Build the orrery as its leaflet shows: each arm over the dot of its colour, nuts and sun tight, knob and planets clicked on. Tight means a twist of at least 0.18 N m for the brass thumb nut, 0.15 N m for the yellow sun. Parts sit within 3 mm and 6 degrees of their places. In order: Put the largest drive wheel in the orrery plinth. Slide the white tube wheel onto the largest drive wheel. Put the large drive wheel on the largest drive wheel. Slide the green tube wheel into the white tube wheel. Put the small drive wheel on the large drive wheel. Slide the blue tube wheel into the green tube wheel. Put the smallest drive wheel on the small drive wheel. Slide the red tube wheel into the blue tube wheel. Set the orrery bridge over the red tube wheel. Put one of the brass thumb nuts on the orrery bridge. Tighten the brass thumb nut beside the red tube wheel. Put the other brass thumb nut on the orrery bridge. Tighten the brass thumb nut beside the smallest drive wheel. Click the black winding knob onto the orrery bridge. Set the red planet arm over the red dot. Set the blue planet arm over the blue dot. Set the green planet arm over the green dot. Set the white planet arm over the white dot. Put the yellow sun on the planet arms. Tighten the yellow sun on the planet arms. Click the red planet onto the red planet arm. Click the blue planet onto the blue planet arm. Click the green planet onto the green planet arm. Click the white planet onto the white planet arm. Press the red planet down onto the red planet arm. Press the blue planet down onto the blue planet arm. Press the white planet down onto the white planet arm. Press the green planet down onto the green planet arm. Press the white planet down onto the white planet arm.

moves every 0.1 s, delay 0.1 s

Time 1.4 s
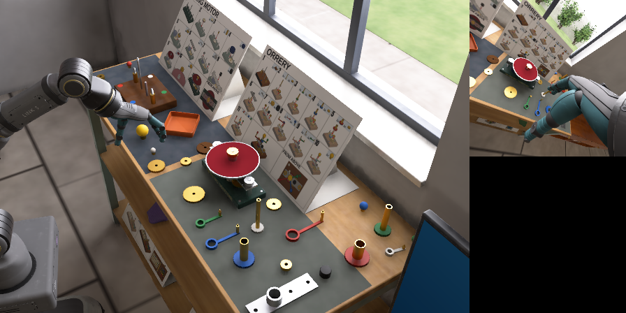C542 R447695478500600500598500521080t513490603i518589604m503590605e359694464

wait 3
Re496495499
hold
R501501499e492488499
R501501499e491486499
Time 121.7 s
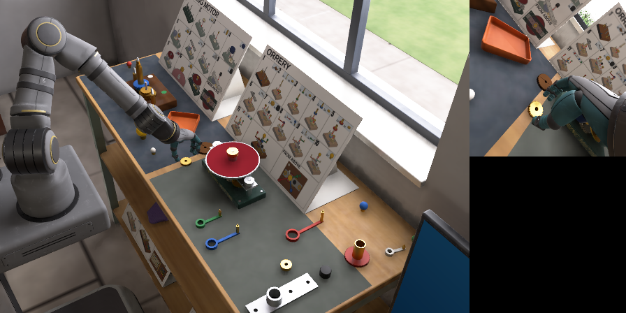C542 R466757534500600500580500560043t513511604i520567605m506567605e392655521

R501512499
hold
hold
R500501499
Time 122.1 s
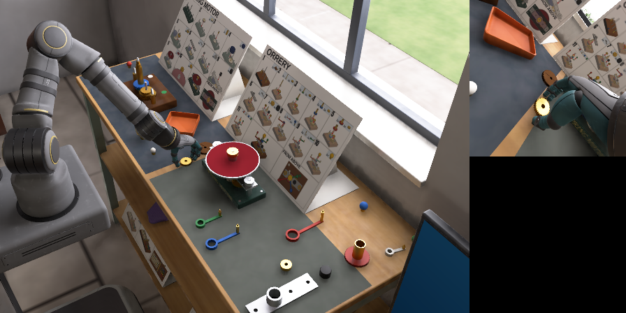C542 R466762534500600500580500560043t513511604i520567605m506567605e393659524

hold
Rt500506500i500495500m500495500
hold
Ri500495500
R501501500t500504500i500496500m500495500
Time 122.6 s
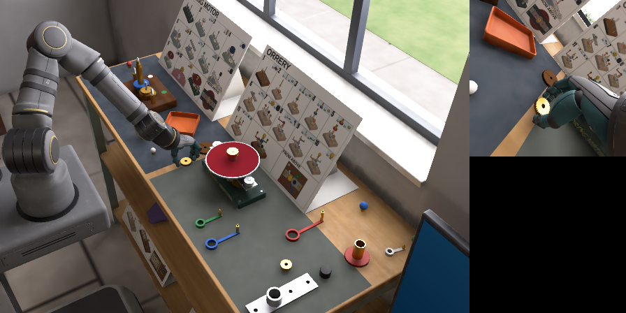C542 R466762534500600500580500560035t513515604i520562605m506563605e392660524

Rt500504500i500496500m500495500
Rt500504500i500496500m500495500
Rt500505500i500496500m500495500
Rt500505500i500496500m500495500
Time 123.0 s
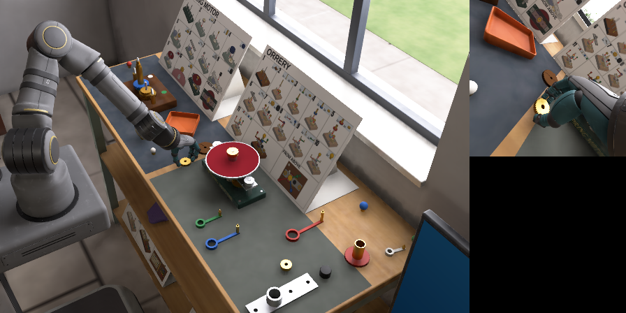C542 R466762534500600500580500560029t513516605i520558605m506558605e393659524

Rt500506500i500496500m500495500
R501501500t500501500i500496500m500501500
Rt500507499i500499500m500498499
Rt501513497i499497499m499496498
Rt501517496i499495498m499493498
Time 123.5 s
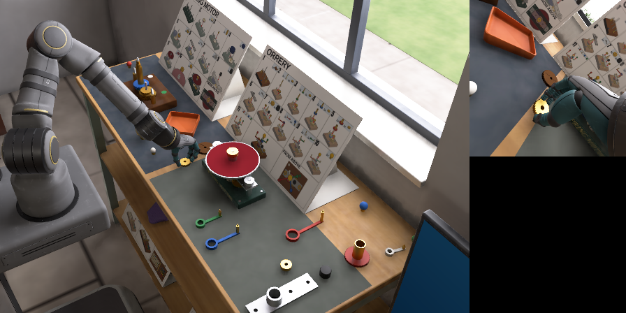C542 R466762534500600500580500560027t513516605i520555606m506556605e393659524

hold
Ri499493498m500492497
hold
hold
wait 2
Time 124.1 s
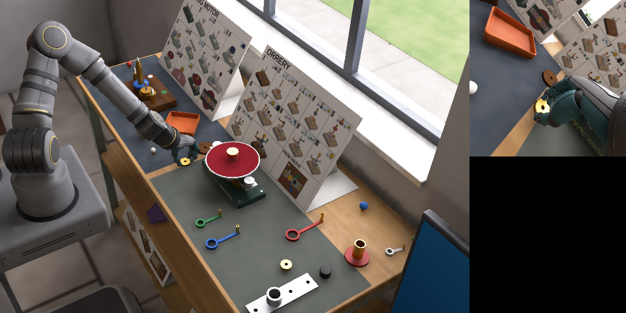C542 R466762534500600500580500560024t513518604i520555605m505555605e393659524

hold
R500492501
R498483505
R492473517t501513497i500495498m500494498e488473478
R486468531500501500500t500511498i500496499e486467471
R480467543e487466467
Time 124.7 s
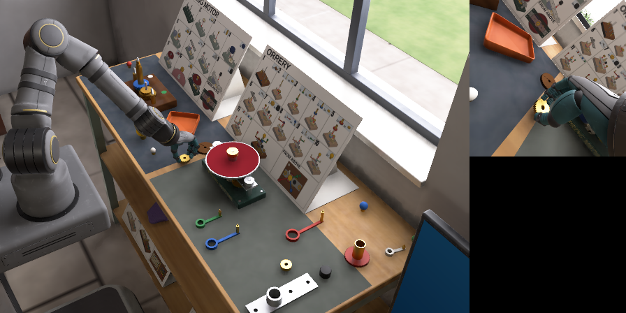C542 R465758535500600500580500560024t513518604i520555605m505555605e391656521

R477469550500502500500e491471469
R476474551i499495499e493479476
R478477551t501513497e486492490
R478479551500501500500t501515497i499494499m499493498
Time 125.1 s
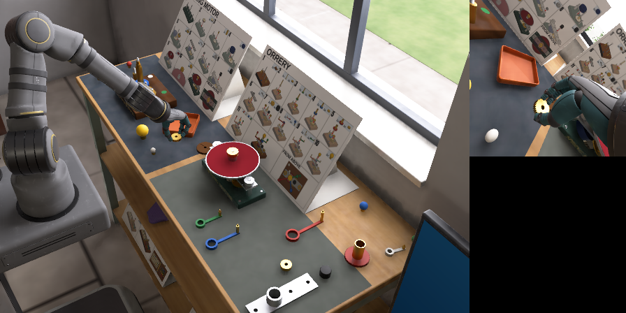C542 R458748550499600500581501559025t512518605i520555605m506556605e387646511

R477480553500502500500i499494498
R474480556500503500500t501513498
R472481558t501510498i499495499m500494498
R472482559501503499500
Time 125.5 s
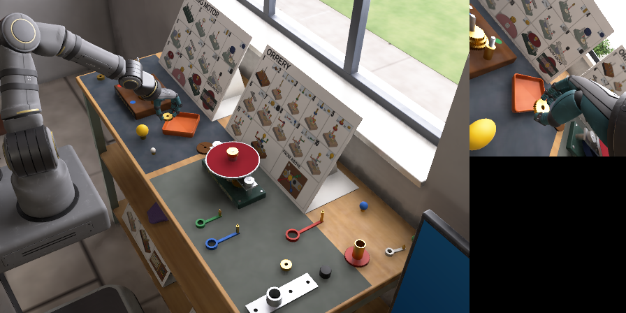C542 R451742567499600500581501558024t512518605i520555605m505556606e375651516

R472484560t501512498i499495499m500494498
R472487560500502500500t501514497i499494498m500493497
R472489561500502500500t501515496i499493498m500492497
R472493559500502500500
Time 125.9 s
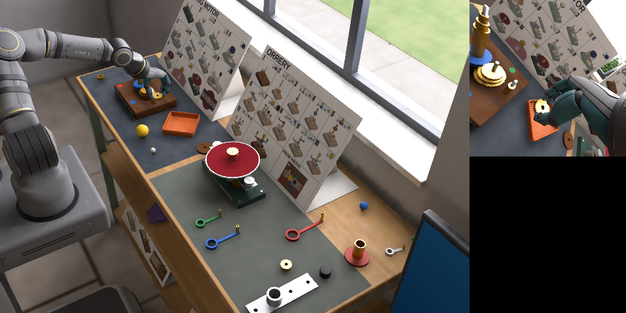C542 R443737583500600500583500556024t513518605i520555605m505556605e363665522

R473498558501502500500i499494498
R476504550501502500500
R483511538
R490512523e509513508
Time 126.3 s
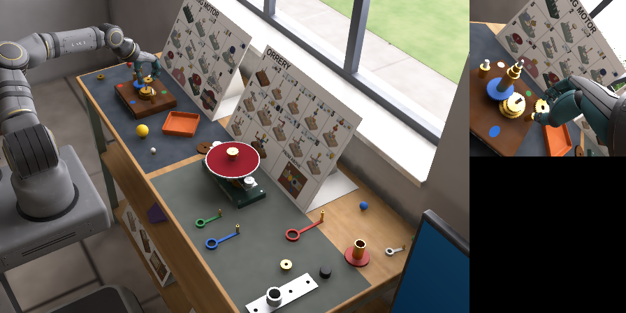C542 R432735605500600500584500554024t513518604i520555605m506555605e363677528

R495509511e506505504
hold
Rt500511498i500496499m500495498
hold
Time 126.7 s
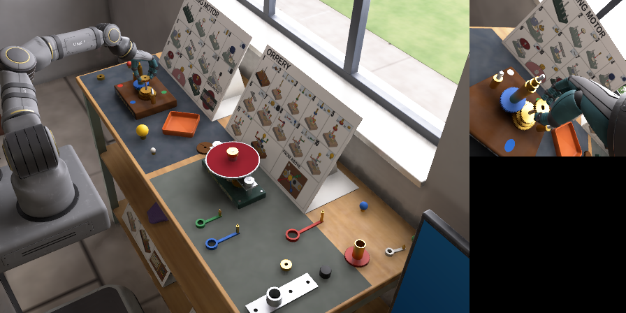C542 R430739611500600500585500553024t513518604i520555605m506555605e365680530

hold
Rm499494498
hold
hold
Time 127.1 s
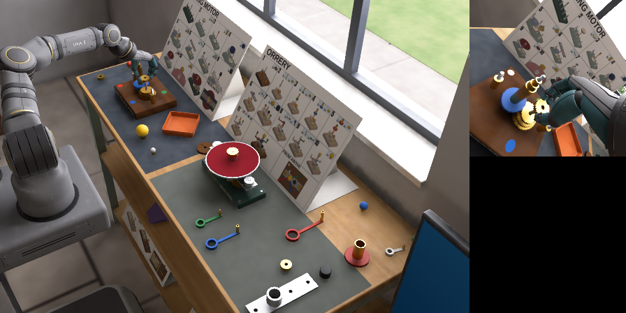C542 R429739611500600500585500553025t512518604i520555605m506556605e365680530

hold
R501500499
R501503499
R501505499
R501507499
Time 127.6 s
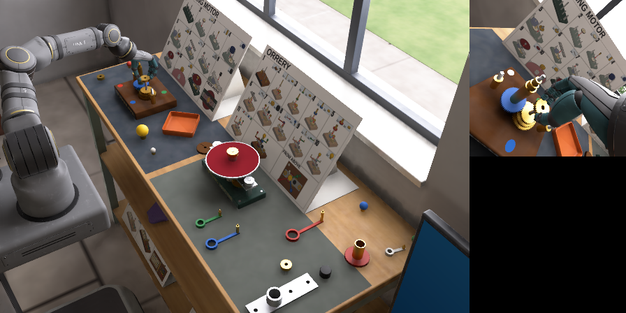C542 R430739611500600500585500553025t512518604i520555605m505556605e365680530

R501507499
R501507499
R500507499
R501507499
